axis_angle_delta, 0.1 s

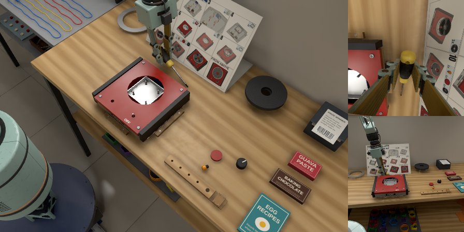R 324 -644 57, -13 -8 -99, 55 -83 -1, 30. Base. Camera -534 -585 947, 54 -6 -84, -12 -99 0

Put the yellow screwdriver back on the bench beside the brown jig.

position: 0.4 0.4 -2.2; rotation: 0.50 -0.86 0.00 5.0; gripper: 2.0
base: 0.0 0.0 0.0
